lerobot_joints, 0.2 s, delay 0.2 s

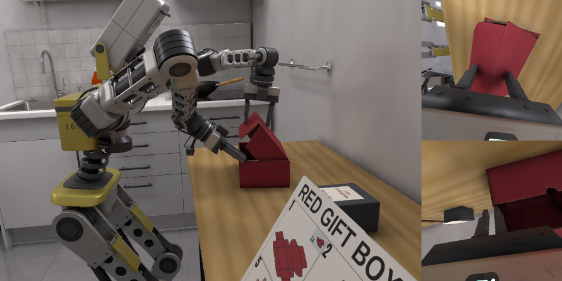R joints 125 23 -131 137 -137 73 128, 433 -103 104, 78 0 -62, 1 100 1, 12. L joints 111 7 -102 60 -61 98 -38, 493 28 182, -15 0 -99, 99 0 -15, 62. Torso joints 333. Base. Camera 383 -1099 428, -4 96 -26, 100 3 -4
{"right_j1.pos": 124.8, "right_j2.pos": 23.2, "right_j3.pos": -131.0, "right_j4.pos": 136.7, "right_j5.pos": -136.9, "right_j6.pos": 72.7, "right_j7.pos": 127.7, "right_grip.pos": 11, "left_j1.pos": 110.8, "left_j2.pos": 7.3, "left_j3.pos": -102.0, "left_j4.pos": 60.2, "left_j5.pos": -60.9, "left_j6.pos": 97.7, "left_j7.pos": -38.3, "left_grip.pos": 57, "t1.pos": 332.6, "forward.pos": 0.0, "left.pos": 0.0, "turn_left.pos": 0.0}

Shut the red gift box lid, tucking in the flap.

{"right_j1.pos": 127.1, "right_j2.pos": 29.3, "right_j3.pos": -129.3, "right_j4.pos": 136.5, "right_j5.pos": -130.8, "right_j6.pos": 68.8, "right_j7.pos": 119.6, "right_grip.pos": 17, "left_j1.pos": 111.6, "left_j2.pos": 9.4, "left_j3.pos": -102.5, "left_j4.pos": 66.3, "left_j5.pos": -63.3, "left_j6.pos": 93.3, "left_j7.pos": -35.8, "left_grip.pos": 48, "t1.pos": 334.3, "forward.pos": 0.0, "left.pos": 0.0, "turn_left.pos": 0.0}
